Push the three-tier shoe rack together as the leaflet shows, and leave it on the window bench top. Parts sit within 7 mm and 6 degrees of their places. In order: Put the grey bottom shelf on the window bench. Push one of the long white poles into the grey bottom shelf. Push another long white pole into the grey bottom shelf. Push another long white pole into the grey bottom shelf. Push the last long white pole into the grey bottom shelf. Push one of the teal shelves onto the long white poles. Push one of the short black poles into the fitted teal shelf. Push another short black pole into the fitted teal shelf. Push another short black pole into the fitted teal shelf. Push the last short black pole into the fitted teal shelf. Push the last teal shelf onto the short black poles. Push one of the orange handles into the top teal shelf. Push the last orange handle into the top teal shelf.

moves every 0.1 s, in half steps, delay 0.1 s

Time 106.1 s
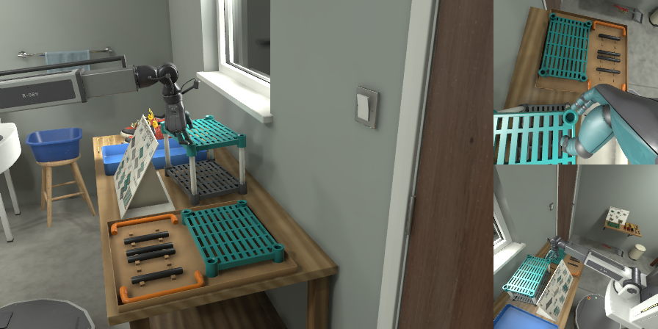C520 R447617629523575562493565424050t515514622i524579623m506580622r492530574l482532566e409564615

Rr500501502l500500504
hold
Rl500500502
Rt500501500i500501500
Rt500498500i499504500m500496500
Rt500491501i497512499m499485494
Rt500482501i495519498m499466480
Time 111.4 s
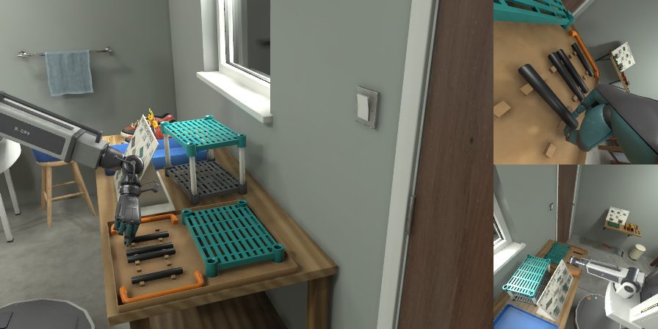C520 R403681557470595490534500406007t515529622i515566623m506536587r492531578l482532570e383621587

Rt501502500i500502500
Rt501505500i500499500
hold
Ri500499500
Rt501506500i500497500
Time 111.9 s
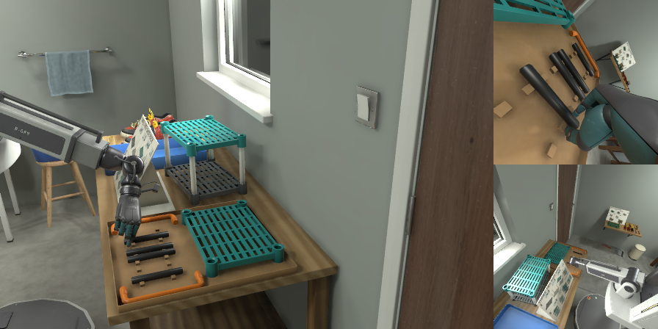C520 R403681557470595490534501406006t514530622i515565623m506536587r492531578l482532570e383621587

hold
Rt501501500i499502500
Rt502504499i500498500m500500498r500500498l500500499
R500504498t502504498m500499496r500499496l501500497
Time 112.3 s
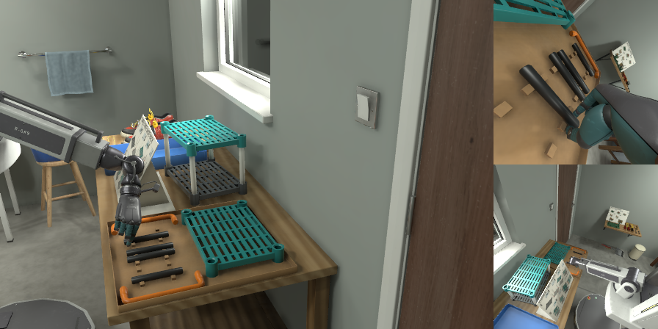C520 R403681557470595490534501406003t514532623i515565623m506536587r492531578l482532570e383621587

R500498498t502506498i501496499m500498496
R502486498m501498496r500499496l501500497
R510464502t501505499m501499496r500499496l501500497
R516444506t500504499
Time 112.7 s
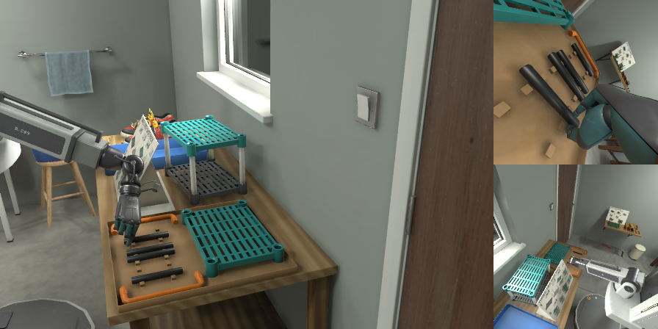C520 R403679557470595490534501406001t515534622i516565622m506535583r492530575l482532567e383620587

R522430508r500500497
R526422508
R528420510
R528418510
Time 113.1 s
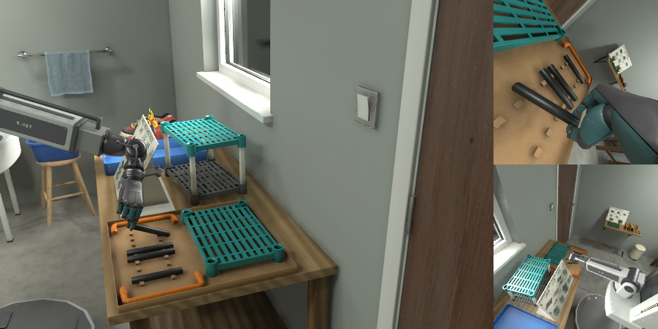C520 R408665558470595490534500406001t514534622i516565622m507534580r492530572l483532565e386608588

R528418510
R526424510
R522442508
R516462504
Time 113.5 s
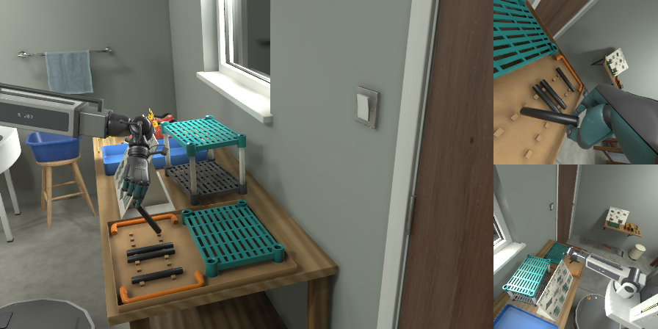C520 R412650560470595490534500406001t514534622i516565622m507534580r492530572l483532564e391594590

R508482502
R504494500
hold
hold
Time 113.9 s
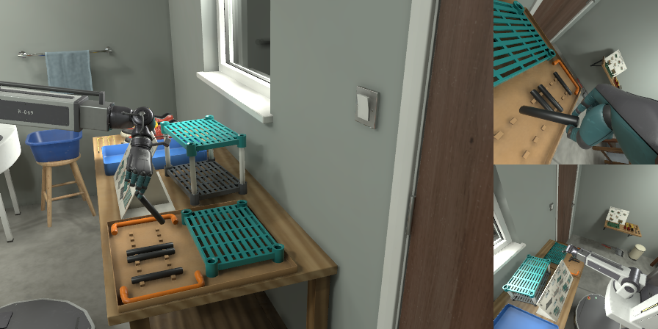C520 R415642561470595490534500406001t514534622i516565622m507534580r492530572l483532564e393590591

hold
hold
hold
R502502500
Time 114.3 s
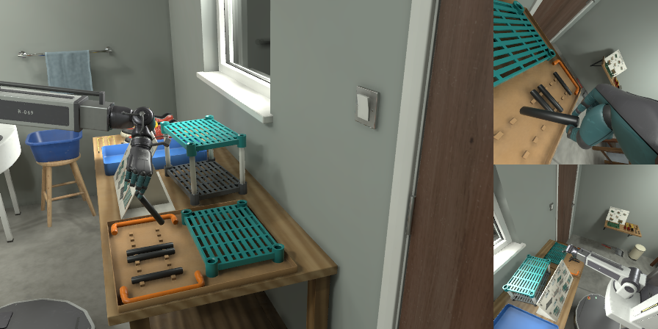C520 R415642561470595490534500406001t514534622i516565622m507534580r492530572l483532564e393590591

hold
hold
hold
R506488514496494502500i500495499m500499499r500500498
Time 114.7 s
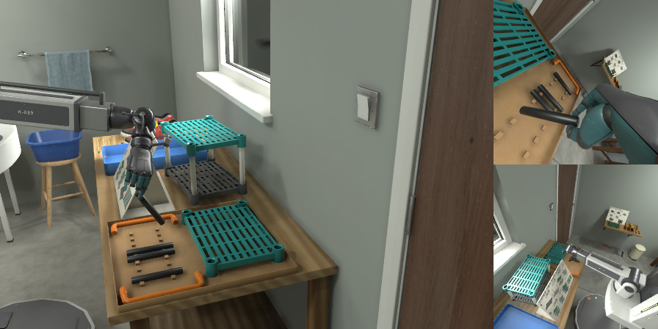C520 R415643561470595490534500406001t514534622i516565622m507534580r492530572l483532564e393590591

R512474532492488506500l501500500
R519456556486478510500m500499498
R525440578480468516500
R529428590478462518500
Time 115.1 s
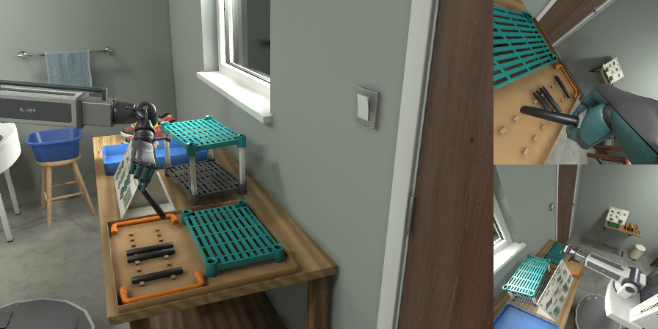C520 R417637568468593481542496409001t514534622i515565622m507534579r492530571l483532564e394587598

R533422596478460520500
R531422598476458520500t500505499i501494500r500499498l501500500
R531424598476458520500t500506498i501493499m500500499r500499497l501500499
R529424596476460520500t500507498m500500498r500499496l501500498
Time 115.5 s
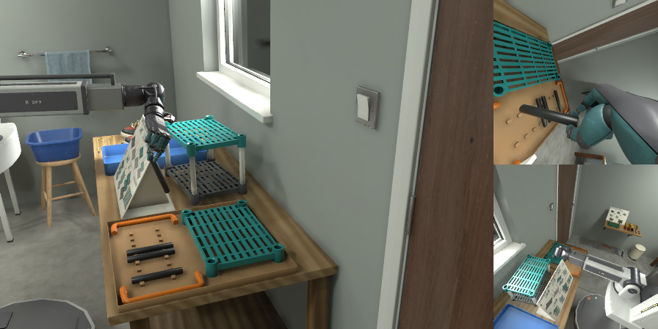C520 R423620587465582456568490427000t514534622i515565622m507533578r492530571l483531564e396578620

R529424596476460518500i501492499m500500497l501500498
R529424598478458518500t501508498m500499496r499500496l501500498
R527428598480458518500l501500498
R525438606482458516500r499500497
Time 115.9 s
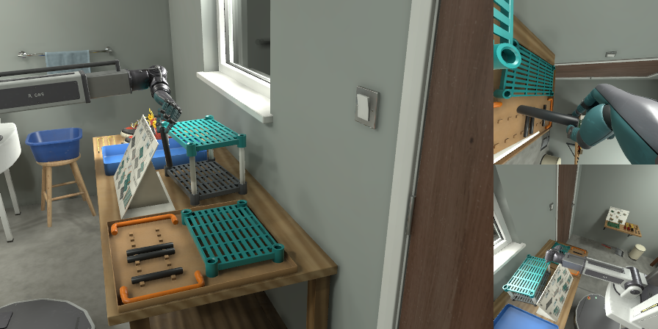C520 R430603607471568433587490452000t514534622i516564623m507533575r492529568l483531561e396570641

R523448610484460512500
R521454614488460510500
R519458614492460508500
R519464616494460508500
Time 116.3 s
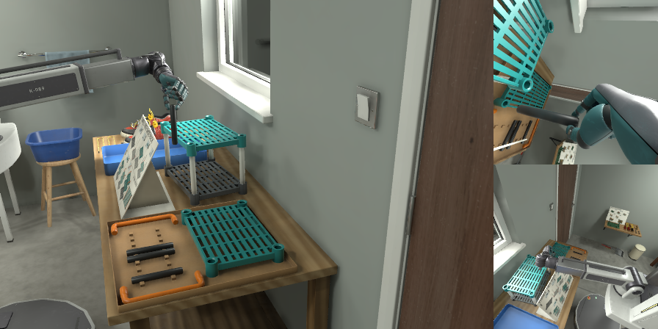C520 R435590631487557419598496482000t514533622i516564622m507532574r492529566l483531559e393562660

R519470614494462506500
R522478618498462504500
R524488618504464504500
R526496618508466502500
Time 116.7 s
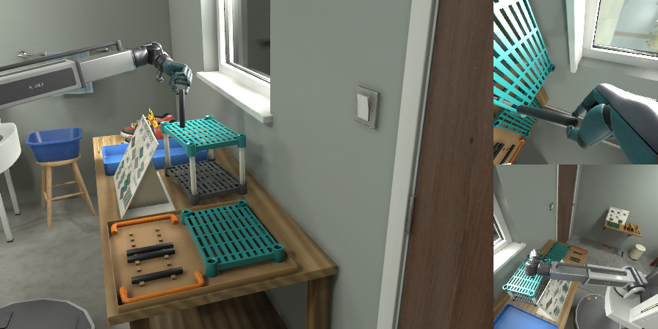C520 R440583656509553416599500511000t514533622i516564622m507532574r492529566l483531559e389557678

R528502620510466500500
R528504620510466500500
R528504618508468500500
R528504618508468502500
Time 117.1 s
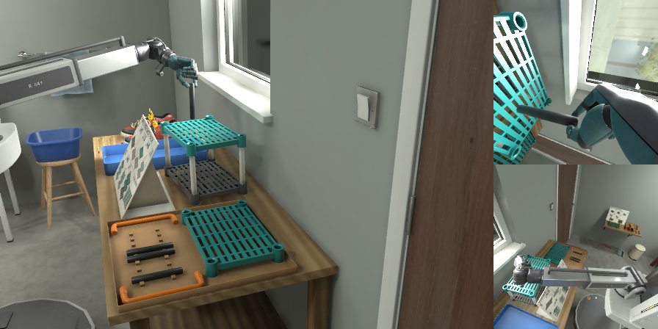C520 R445583683528557423594500535000t514533622i516564622m507532574r492529566l483531559e389554692

R528504618510466502500
R525504616510466500500
R525508610508468500500
R523518590506474502500
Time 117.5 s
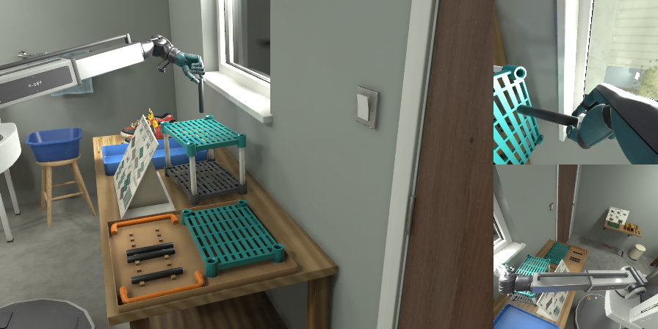C520 R451584709545561435583499556000t514533622i516564622m507532574r492529566l483531559e391554706

R517528564506482502500
R510530532504490500500
R506526510502494500500
R504514500t502507497i501495499m500500499r500500498
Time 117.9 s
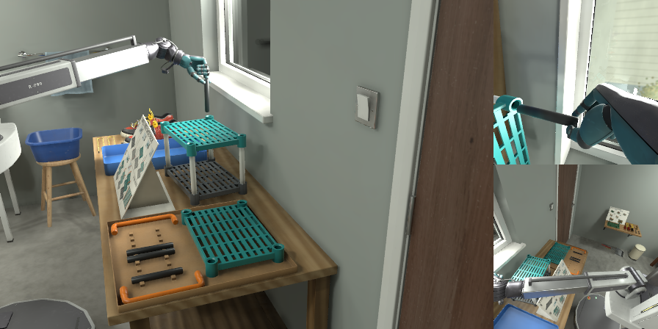C520 R455588724552563443575498566000t514533622i516564622m507532574r492529566l483531559e393557714

R502506496t501505498i500498499m500500501r500501500l501500502
Rm500501502r500501501l501500503
Rt501506498m500501503r499501502
Rm500501503l501500503
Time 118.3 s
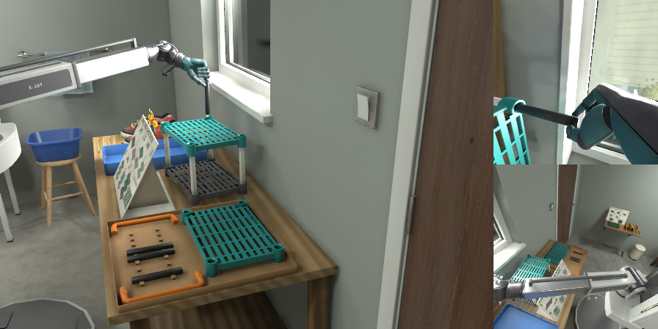C520 R455591725554563444574498568000t514533622i516564623m507533574r492529567l483531560e393559713

hold
hold
hold
Rt500505499i500496499m500500501r500499500
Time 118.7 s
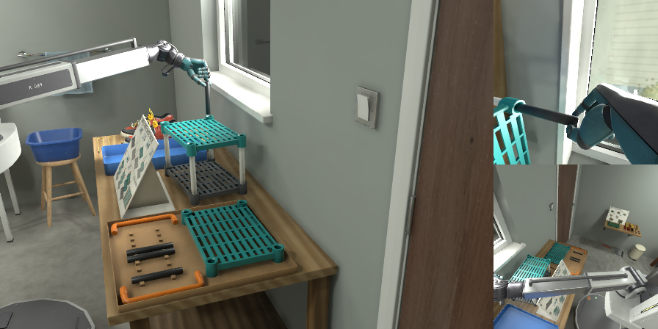C520 R455591725554563444574498568000t515534622i515565623m507534577r492530569l483531562e393559713

R502498498
hold
R502498496
hold
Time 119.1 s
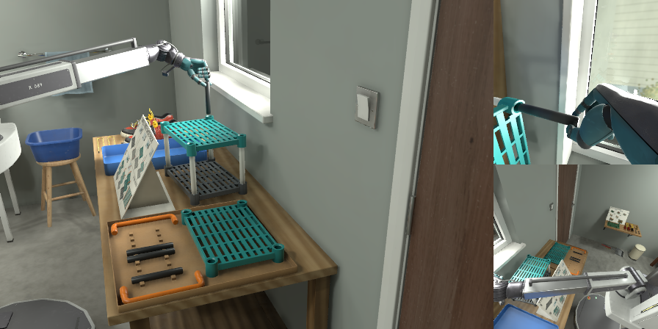C520 R455591725554563444574498568000t514534622i515565622m507534578r492529570l483531563e393559713

hold
R502498500498500490500
R502500500494500480500
R502500498494500484500
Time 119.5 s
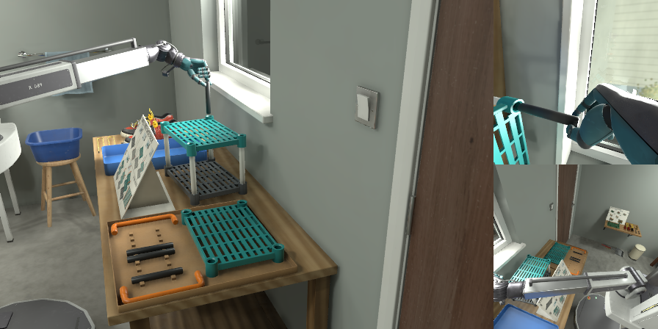C520 R455590724555561443574496568000t514534622i515565622m507534578r492529570l483531563e392560713

hold
hold
hold
hold
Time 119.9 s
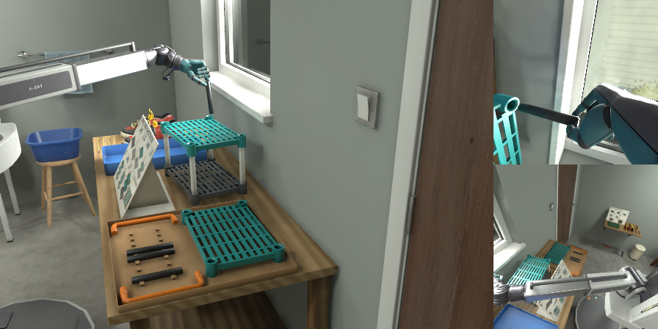C520 R455590724559556442573493568000t514534622i515565622m507534578r492529570l483531563e391563714

R492502502
R484506504
R488508502
R496512500
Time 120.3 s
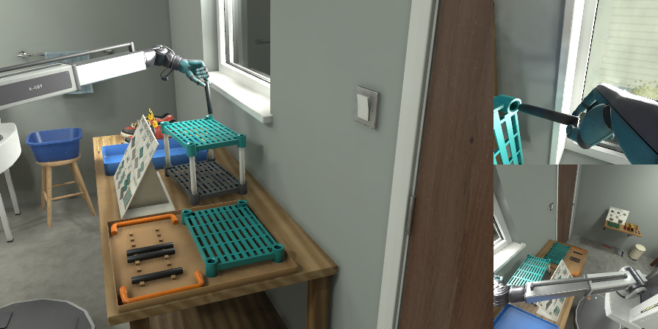C520 R454591725559556442573493568000t514534622i515565622m507534578r492529570l483531563e389563714

R502516498
R502520498
hold
R502504498
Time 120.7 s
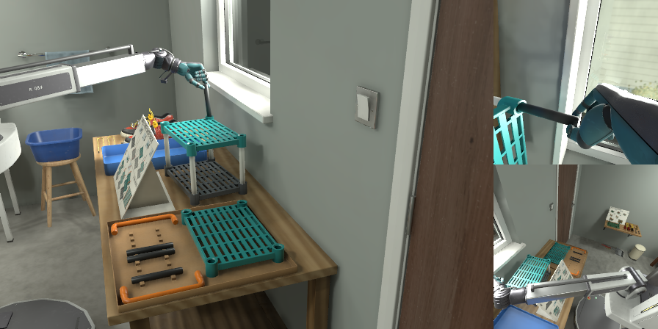C520 R453594725559556442573493568000t514534622i515565622m507534578r492529570l483531563e389566714

hold
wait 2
R506502496
R512508496t500503499i501496500r500500499l500500501
R512510496t500501500i500499500r500500499
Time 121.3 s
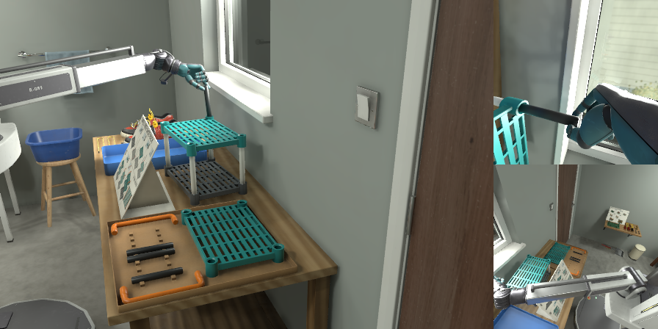C520 R453595725559556442573493568000t514534622i515565622m507534578r492529570l483531563e389567714

R510508496t500499500i500501500r499500500l501500500
R506506496r499500500l501500500
R504506498t500499500i500501500r501500500
Rt500499500i500501500r501500500
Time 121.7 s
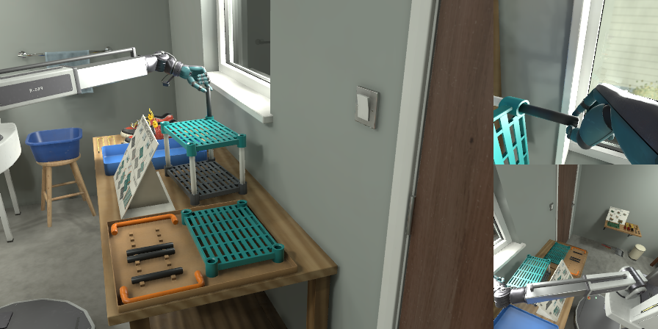C520 R455597724559556442573493568002t514533622i515566623m507534578r491529571l483531563e391569714

Rt500497500i500503500
Ri500503500
Rt501494500i500503500m500501504r499501503l500500503
Rt501495500i500503500m499501505
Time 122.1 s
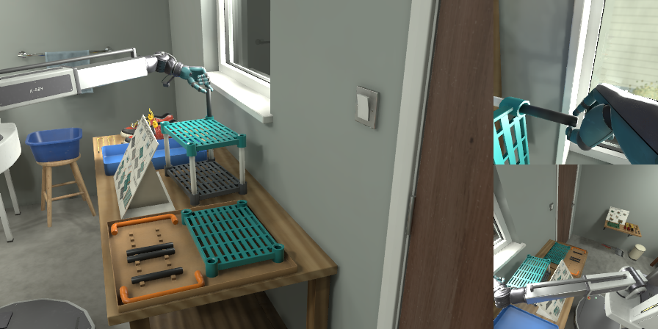C520 R455598725559556442573493568006t514530622i515569623m507534578r493529571l483531563e391569714

Ri500502500m499502507
Ri500501500r500501503l500501502
R502492498i500499500r500501503l500501502
R502482498t500501500i499501500m500501502r500501504l500502505
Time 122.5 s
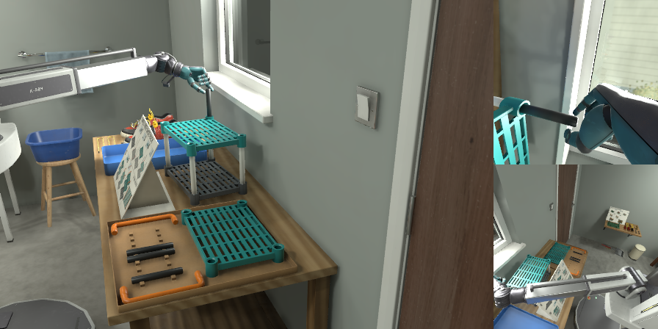C520 R455598725559556442573493568012t515526622i515571623m506535585r492530574l482531565e391569714

R502470484504498502500t500503500i499497500
R504458464508496504500t501501500i500497500
R507458432516494508500t501509498i501491499m500500499r500500499l500500501
R511468402524492512500t500501500i500498500m500500501r500500499l500500501
